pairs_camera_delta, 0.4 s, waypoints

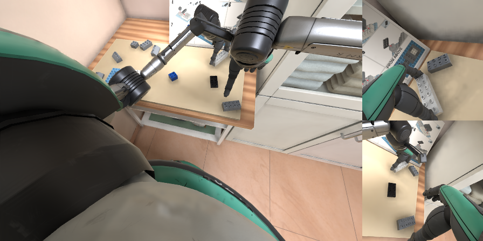R 162 -124 388, 8 44 90, 56 -76 33, 96, tips 15 -12 123, 21 106 124, 4 106 125, -13 107 122, -28 104 102. L 179 -306 616, 7 44 90, -72 65 -26, 91, tips 15 7 125, 24 -100 126, 6 -99 125, -10 -40 63, -22 -40 57. Base. Camera 465, -8 -44 -90

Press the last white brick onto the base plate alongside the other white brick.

R: position x=+1 y=+0 z=+1 | L: position x=-2 y=-9 z=-18 rotation rx=+0.1 ry=+0.1 rz=+0.0 grip=-15 thumb thumb_x=+1 thumb_y=-46 thumb_z=+0 index index_x=-1 index_y=+22 index_z=+3 middle middle_x=-1 middle_y=+25 middle_z=-2 ring ring_x=+0 ring_y=+0 ring_z=-3 little little_x=+1 little_y=-1 little_z=-3 | base forward=+0 left=+1 turn_left=+0.0
